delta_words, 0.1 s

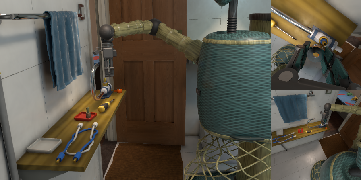R -164 318 1512, 0 100 0, -13 0 99, 41. Base. Camera 457, -1 27 96, 100 4 0

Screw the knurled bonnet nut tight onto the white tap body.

R left 19 up 5 away 11 ccw 18 close 10 B500500500
